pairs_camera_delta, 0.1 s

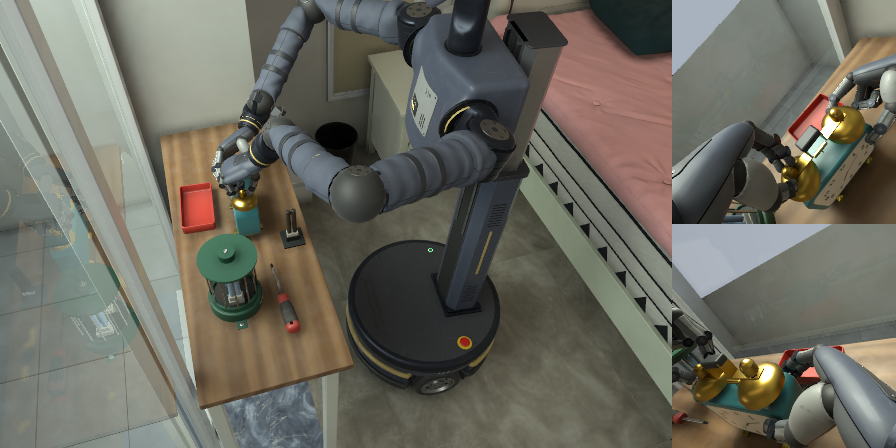R -254 -123 1454, 25 95 -19, -96 21 -19, 52, tips 15 13 124, 24 80 125, 6 80 125, -10 43 56, -22 42 51. L -220 -79 1329, -1 64 77, 100 5 -3, 14, tips 15 -32 124, 24 -61 126, 6 -61 126, -10 -43 56, -22 -41 51. Base. Camera 1124, 1 -64 -77

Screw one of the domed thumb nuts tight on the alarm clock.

R: position x=+0 y=+0 z=+1 rotation rx=+0.0 ry=-0.1 rz=-0.1 grip=-14 thumb thumb_x=-1 thumb_y=+30 thumb_z=-7 index index_x=-1 index_y=-14 index_z=-2 middle middle_x=-1 middle_y=-16 middle_z=-5 ring ring_x=+0 ring_y=+0 ring_z=+0 little little_x=+0 little_y=+0 little_z=+0 | L: position x=-1 y=-1 z=+1 rotation rx=+0.3 ry=-17.7 rz=-21.0 grip=+4 thumb thumb_x=+0 thumb_y=+2 thumb_z=+0 index index_x=+0 index_y=-2 index_z=+0 middle middle_x=+0 middle_y=-1 middle_z=+0 ring ring_x=+0 ring_y=+0 ring_z=+0 little little_x=+0 little_y=+0 little_z=+0 | base forward=+0 left=+0 turn_left=+0.0
